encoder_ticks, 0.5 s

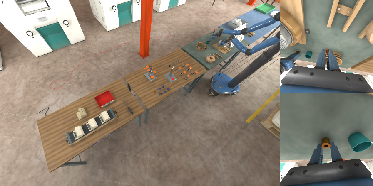R joints 8 31 46 0 -52 1, 688 -306 31, 42 -6 -91, 16 99 1, 28. L joints -25 13 94 0 -82 0, 559 -7 146, 38 -18 -91, 43 90 0, 13. Torso joints 829. Base. Camera 1032 2100 1446, 21 -45 -87, -90 -44 1
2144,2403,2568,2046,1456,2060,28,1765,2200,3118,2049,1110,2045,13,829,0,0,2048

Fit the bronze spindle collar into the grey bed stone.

2144,2369,2675,2049,1384,2054,0,1764,2199,3121,2049,1110,2045,13,829,0,0,2048
